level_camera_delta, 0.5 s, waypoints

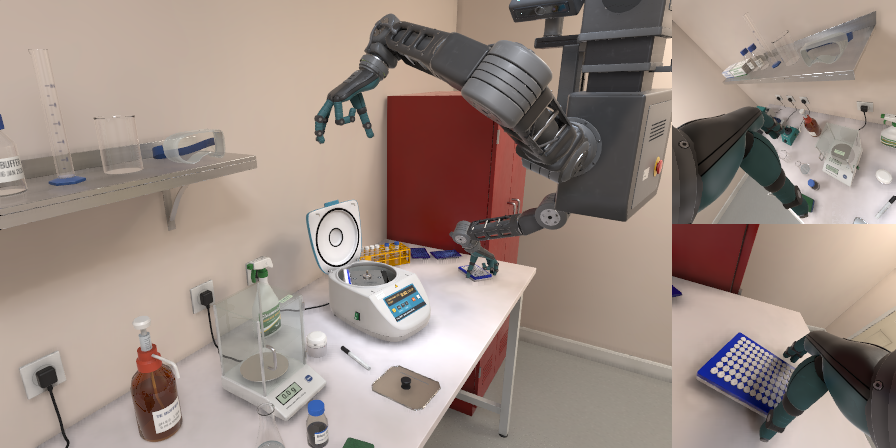R 572 776 1689, -1 100 0, 96 1 28, 96, tips 15 -12 123, 24 105 124, 6 106 125, -10 40 67. L 17 114 993, 0 100 2, 93 0 36, 96, tips 15 12 123, 24 -105 124, 6 -106 125, -10 -40 66. Base. Camera 798, -1 31 95, 100 3 0

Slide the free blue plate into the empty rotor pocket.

R501502499499499499490t500511501i500488501m500491500r500500500 L471531498500504507471t500480501i500522501m500520500r500500500 B500500500
